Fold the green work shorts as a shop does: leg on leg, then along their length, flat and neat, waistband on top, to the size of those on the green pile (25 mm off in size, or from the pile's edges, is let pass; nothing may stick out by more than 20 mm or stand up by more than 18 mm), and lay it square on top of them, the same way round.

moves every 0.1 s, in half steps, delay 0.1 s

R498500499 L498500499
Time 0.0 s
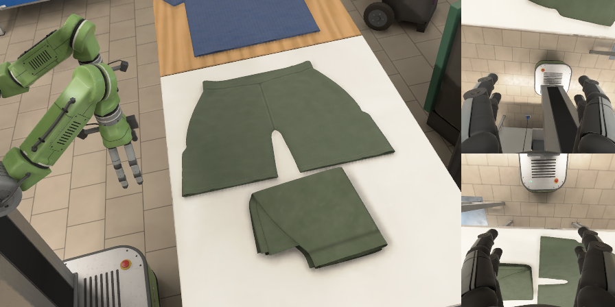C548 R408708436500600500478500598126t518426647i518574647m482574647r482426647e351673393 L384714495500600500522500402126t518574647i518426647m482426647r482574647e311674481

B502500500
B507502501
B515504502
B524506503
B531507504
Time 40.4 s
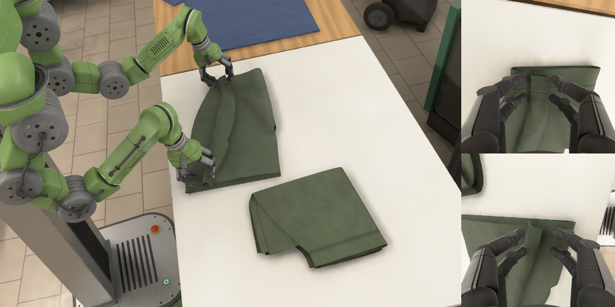C548 R445754456526597504405526485040t519472647i518528647m482528647r482472647e367727422 L458753563526597504595474516039t518528647i518472647m482472647r482528647e375720533

R506498505499500506500t500497500i500502500m500503500r500498500 L500498496499500506500t500502500i500498500m500498500r500502500
R513496510498500514500i500503500r500497500 L502496492499500513500
R518496513497498516500t500496500i500505500m500505500r500495500 L507496490497500516500t500504500i500496500m500496500r500504500
R516496512497500516500t500498500i500503500m500502500r500497500 L507496490497500516500t500502500i500498500m500498500r500502500
R516496512497500516500t500495500i500505500m500505500r500495500 L505496489499500517500t500504500i500496500m500496500r500504500
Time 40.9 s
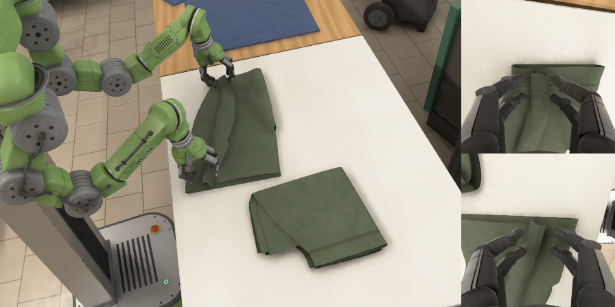C548 R448754458517599503403517484047t519468647i518532647m482532647r482468647e375724426 L459753561517598502597483516045t518531647i518470647m482470647r482531647e381716534

R515496511499500517500t500497500i500502500m500503500r500497500 L503496488499500517500t500502500i500498500m500498500r500502500
R515496511499500517500t500495500i500505500m500506500r500495500 L504496491497500516500t500504500i500495500m500495500r500505500
R515496511497500516500t500498500i500503500m500503500r500497500 L504494491497500516500t500502500i500498500m500498500r500502500
R516496512497500516500t500495500i500506500m500505500r500495500 L504496491499502517500t500505500i500495500m500495500r500505500
R516496512499500517500t500498500i500503500m500502500r500497500 L505496489499500517500t500502500i500498500m500498500r500502500
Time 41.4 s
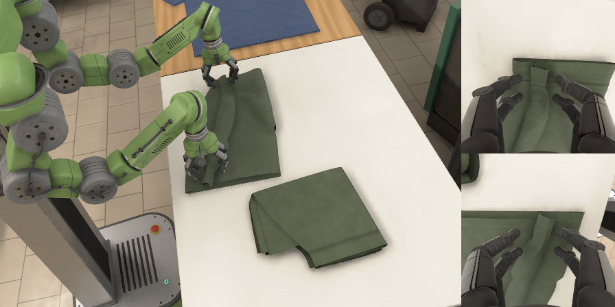C548 R452753462502600500401502484057t519463647i518537647m482537647r482463647e386716431 L460753559502600500599498517053t518535647i518466647m482466647r482535647e389709535

R516496512499500517500t500494500i500506500m500506500r500494500 L505496489497500516500t500505500i500495500m500495500r500505500
R513496510498500514500e535460514 L505496489497500516500e521484503
R504502511498500508500e520472509 L501504489
R496510509e503494503 L498510486
R490518508e497510501 L494516484499500502500
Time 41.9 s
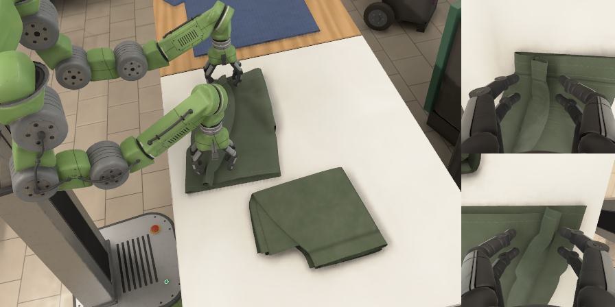C548 R455754465489599498402489484070t519457647i518543647m482543647r482457647e392710434 L461753556490599499598510516063t518540647i518461647m482461647r482540647e394706535

R488514508e494508499 L493514486
R480508504 L487508490
R472504498 L479502493
R467500496 L473498496
R465498495 L470498497
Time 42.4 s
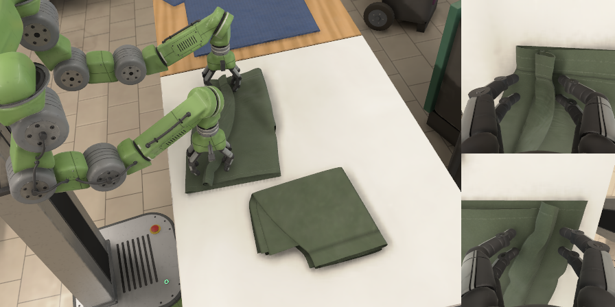C548 R450756466490599498402490484070t519457647i518543647m482543647r482457647e388711433 L458756553490599498598511516063t518540647i518461647m482461647r482540647e391709533

R465498495 L471498495
R466500493 L472498494
R468500494 L473498496
R467498496 L473500496
R465498495 L473500496
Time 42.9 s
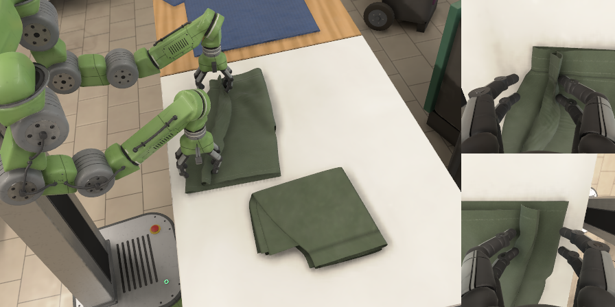C548 R442756464490600499402490484070t519457647i518543647m482543647r482457647e381712430 L451756552490599499598510516063t518540647i518461647m482461647r482540647e385710532

R468500494 L474500495
R478500496 L482498496
hold
Le494476499
hold
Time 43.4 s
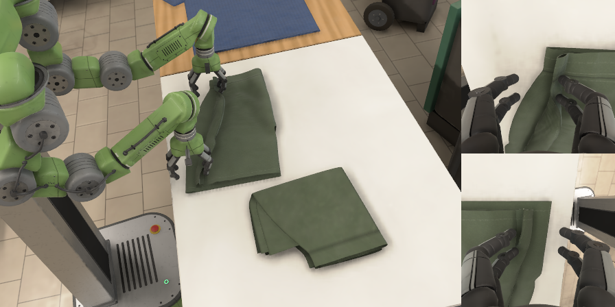C548 R436756464490600499402490484070t519457647i518543647m482543647r482457647e377712428 L447755552490599498598510516064t518540647i518461647m482461647r482540647e381710531

Le494480499
hold
hold
R486500498 L487498499
R473500496 L478500496
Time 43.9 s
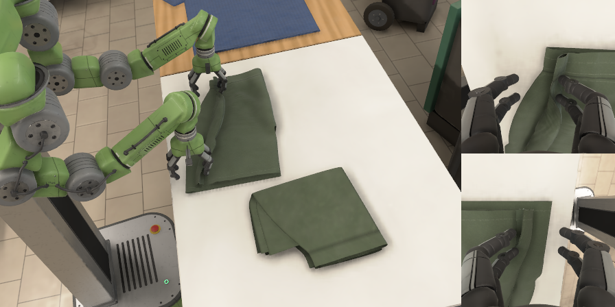C548 R436756464490599499402490484070t519457647i518543647m482543647r482457647e377712427 L447756552489599498598511516064t518540647i518461647m482461647r482540647e381710531

R465500495 L471500495
R464498492 L471498495
R464500492 L471498495
R465500495 L474498495
R467502496 L474500495
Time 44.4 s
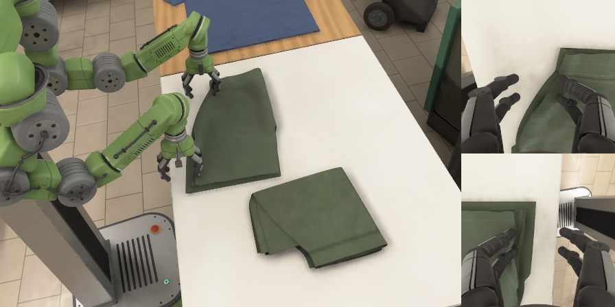C548 R428756462490600499402490484070t519457647i518543647m482543647r482457647e370712423 L440756551490599499598510516064t518540647i518461647m482461647r482540647e374711529

R467500496 L473500496
R465500495 L473498496
R468500494 L473498496
R478500494 L482498496
hold
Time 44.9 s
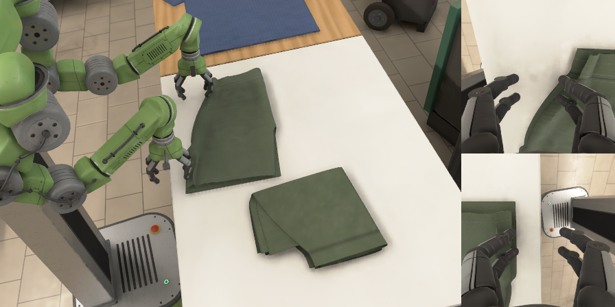C548 R420756461490600499402490484070t519457647i518543647m482543647r482457647e365713419 L434756550490599498598510516064t518540647i518461647m482461647r482540647e369711528

hold
hold
hold
R500496500500502500500 L503486508
R503494497503504499500t500501500i500499500m500499500r500501500 L507470514
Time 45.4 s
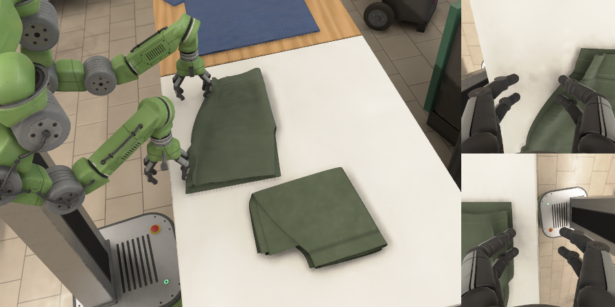C548 R420756461490599499402490484070t519457647i518543647m482543647r482457647e365712420 L434756550489599498598511516064t518540647i518461647m482461647r482540647e369710528

R504492495503508499500e499504502 L512462517e514462509
R507492494503508497500e497502501 L514464517e509476504
R507490494503508497500t500501500r500501500 L527476522
R507490494503510497500i500499500m500499500 L540492527
R509488495503512497500r500501500 L547498531
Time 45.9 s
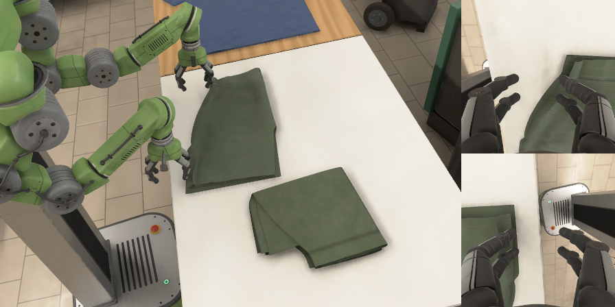C548 R422754460491600502401492490069t519458647i518542647m482542647r482457647e364713420 L439748555489599498598511516064t518540647i518461647m482461647r482540647e377705532

R510488493503512497500 L547500531
R510488493503510497500t500501500r500501500 L547500531
R510486493503510497500 L545502527
R510488493503512497500t500504500i500494500m500494500r500506500 L528512520
R510486493504512495500t500501500i500499500m500498500r500502500 L513524510
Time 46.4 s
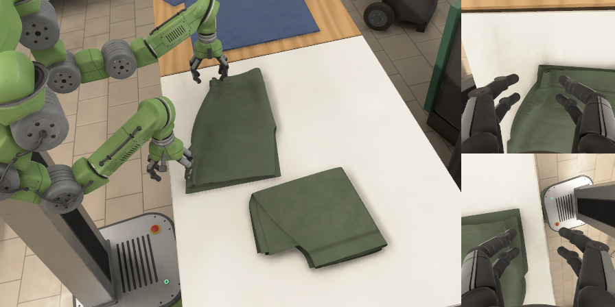C548 R425751459494600506400494500067t519459647i518542647m482542647r482458647e364713421 L451749563489599498598511516064t518540647i518461647m482461647r482540647e388703537

R508486493504512495500t500504500i500494500m500494500r500506500 L503532503
R510486493505512498500t499500500i500501500m500501500r500499500 L499530502
R510488493505514498500t500499500 L489520499
R510488492503514497500t500499500i500502500m500502500r500498500 L479508497
R510486492504512495500 L471502495
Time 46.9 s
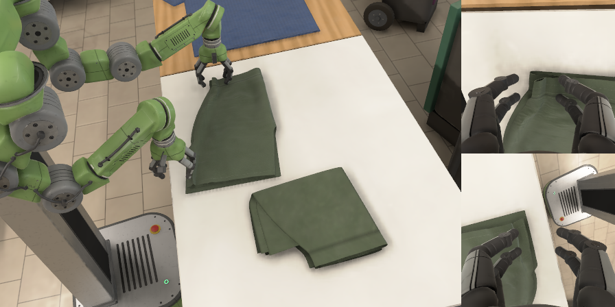C548 R428748458498599511401497511063t518460647i518539647m482539647r482461647e364714421 L451756564489599498598511516064t518540647i518461647m482460647r482540647e387708537

R510486493504512495500t500501500 L469498495
R508488493503512497500 L470500493
R510488493503510497500i500499500m500499500r500501500 L472500494
R510488493503510497500 L471500495
R509488495503510497500t500501500 L471500495
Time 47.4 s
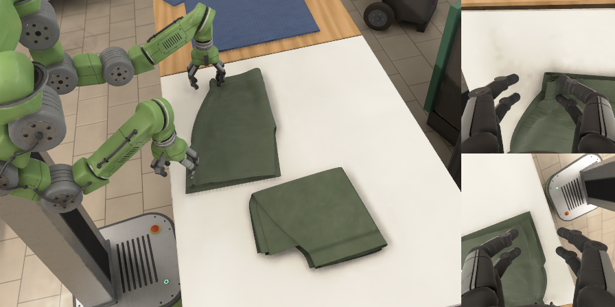C548 R431745456502599514402499521062t518461647i518539647m482539647r482461647e364714422 L444756562490599499598510516064t518540647i518461647m482460647r482540647e380710535

R507490494503510497500 L471500495
R506492496503508497500 L471500495
R504492495503508499500 L469500495
R503492497503506499500 L472500494
L482500496r500499500
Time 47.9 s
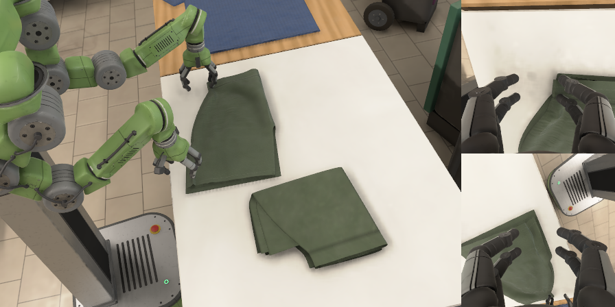C548 R433743455505599516404500529061t518462647i518538647m482538647r482462647e364715423 L437756561490599499598510516064t518540647i518461647m482460647r482541647e374711532

hold
R498500499
hold
Le492472498
Lr500498500
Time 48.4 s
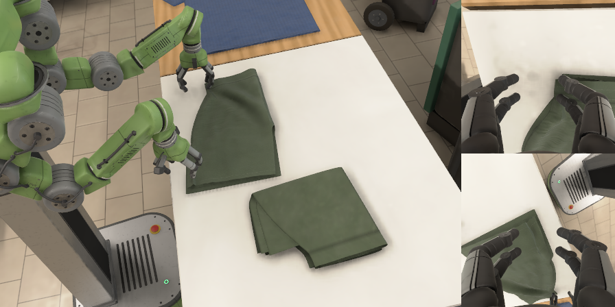C548 R433743455505598517404500529061t518462647i518538647m482538647r482462647e364715423 L436756561489599498598511516064t518540647i518461647m482461647r482541647e373711532

R498494499 L498494499
R498482499e500484500 L498482499e500484500
R498466499e500468500 L498466499e500470500
R498452499e502454501 L498452499e500456500
R498446499e502448501 L498446499r500501500e500450500
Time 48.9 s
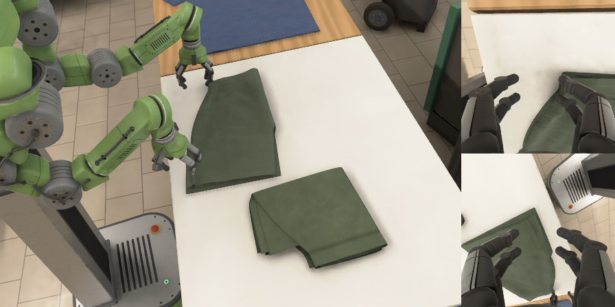C548 R433736455505598517404500529061t518462647i518538647m482538647r482462647e364709423 L436750561490599498598511516064t518540647i518461647m482460647r482539647e373705532

R498448499e500450500 L498448499r500501500e500450500
R498452499e500454500 L498452499e500454500
R498456499e500456500 L498454499e500456500
R501458498e500458500 L498458499e500458500
R499470497e498466499 L498470499e497464501
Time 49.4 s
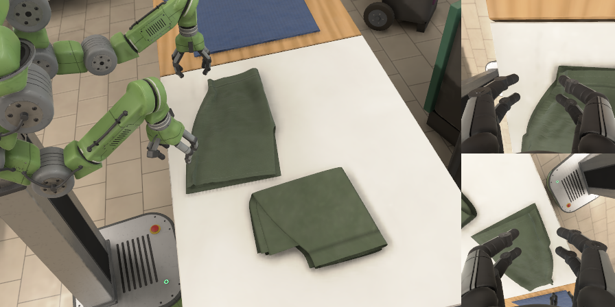C548 R433724455505598517404500529061t518462647i518538647m482538647r482462647e364697423 L436738561490599498598511516064t518540647i518461647m482461647r482540647e373693532

R498486499e500484500 L498486499
hold
hold
hold
hold
hold
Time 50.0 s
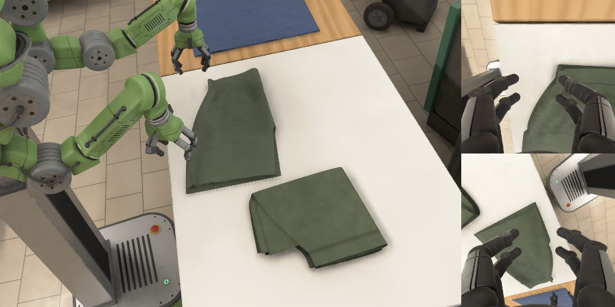C548 R433723455505598517404500529061t518462647i518538647m482538647r482462647e364695423 L436737561489599498598511516064t518540647i518461647m482460647r482540647e373691532

B499504496
R498498499 B498510490
B497518483
B497525477
B496532471
B495538465
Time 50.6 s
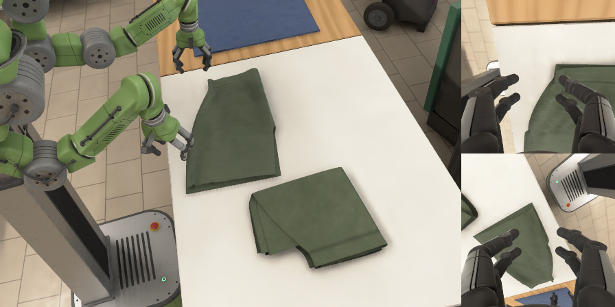C548 R429723457506598517406500534061t518462647i518538647m482538647r482462647e358695430 L437736563489599499599511511064t518540647i518461647m482460647r482540647e373691539

B494544459
L497498501 B493549453
B493554449
B493559445
B493563441
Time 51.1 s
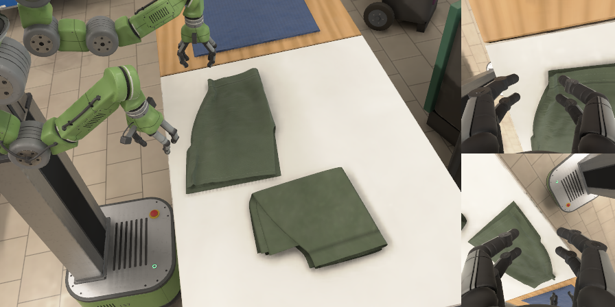C548 R417723465508598516413500549061t518462647i518538647m482538647r482462647e342695452 L442736569489599501599511495064t518540647i518461647m482461647r482540647e375691557

B492566438
B492569435
B492571434
B492571433
B492571433
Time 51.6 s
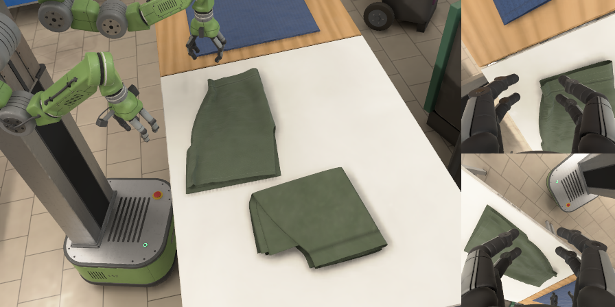C548 R403722481512598513426500567061t518462647i518538647m482538647r482462647e326695485 L450736577490599503596511473064t518540647i518461647m482461647r482540647e383691579

B493571434
B493570434
B492568436
B492565439
B493562443
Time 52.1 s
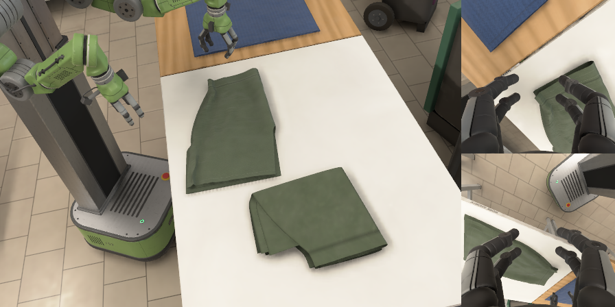C548 R393722500514598510443500582061t518462647i518538647m482538647r482462647e319695521 L461736582491599505587511451064t518540647i518461647m482461647r482540647e395691600

B493557446
B493552450
B494547455
B495542461
B495536467
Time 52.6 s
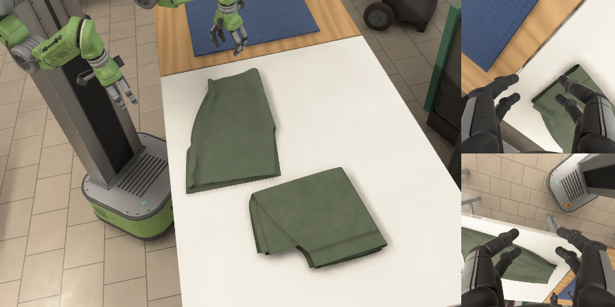C548 R388722516516598507459500591061t518462647i518538647m482538647r482462647e319695549 L470736585492599507577511437064t518540647i518461647m482461647r482540647e408691613

B496529473
B497522479
B498515486
B498508492
hold
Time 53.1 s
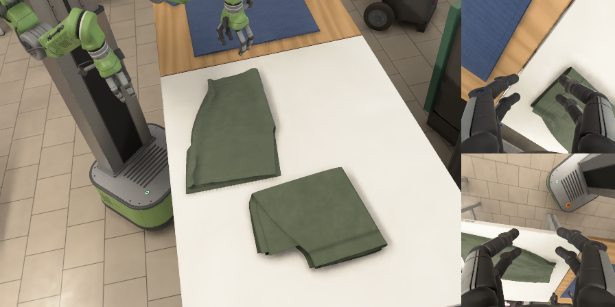C548 R387722524516598506466500594061t518462647i518538647m482538647r482462647e320695560 L474736585492599507571511431064t518540647i518461647m482461647r482540647e413691618

hold
hold
hold
hold
R502498504 Lt500499500
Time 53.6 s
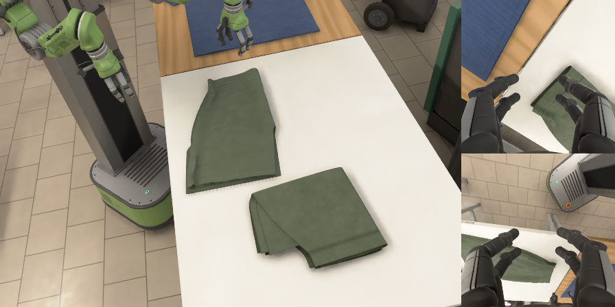C548 R387723523517598506467500594061t518462647i518538647m482538647r482462647e320695560 L473736585492599508571511431064t518540647i518461647m482461647r482540647e413691618

R513500511i500499500 L502502499498504501500
R527502520498502501500t500501500m500499500r500501500 L503504494497508499500i500501500m500501500r500499500
R538506527498504501500t500505499i500493499m500493499r500507499 L506506490497512499500
R546508530498504501500t500501500i500499500m500499500r500501500e520506482 L506506490496512500500
R550510534498504501500e523500483 L508508489495514498500t500499500r500499500
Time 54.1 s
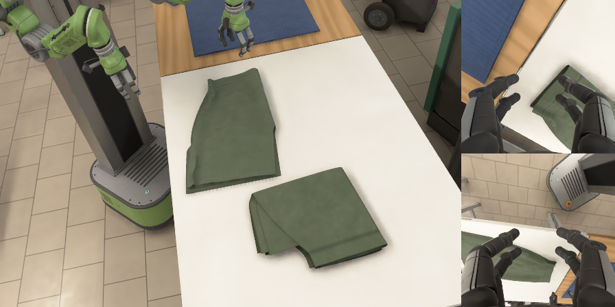C548 R393723527516599505468500595055t518464646i518535646m482535646r482465646e323696556 L475738583493600507567510426062t518540647i518461647m482461647r482539647e414691617

R556512536498504501500t500499500i500502500m500502500r500498500e526496486 L508508489495516498500
R559516541498504501500e532498487 L507510487495518498500t500495499i500507499m500507499r500493499
R564516542497504499500i500499500m500499500r500501500e539500488 L510508485493518499500t500498500i500502500m500502500r500498500
R567518543497506499500e549508489 L510510485493518499500t500494499i500507499m500508499r500493499e509498495
R567520543497506499500e531506494 L510510485493518499500t501500500i500499500m500499500r500501500e509498495
